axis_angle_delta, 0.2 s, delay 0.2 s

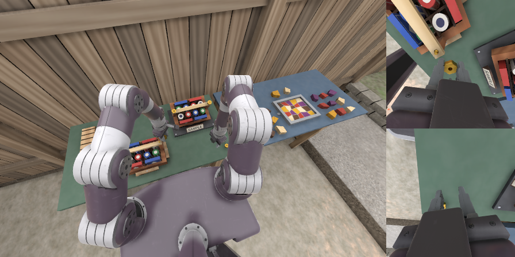R 338 -282 72, 0 0 -100, 95 32 0, 35. L 434 20 161, -1 0 -100, 77 -64 -1, 29. Base. Camera 9 -22 902, 50 -16 -85, -31 -95 0

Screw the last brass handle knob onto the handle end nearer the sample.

right position: -1.6 -7.4 -2.0; rotation: -0.02 0.00 -1.00 19.3; gripper: 4.6
left position: -0.4 8.1 2.1; rotation: 0.01 -0.01 1.00 33.5; gripper: 1.9
base: 0.0 0.0 0.0
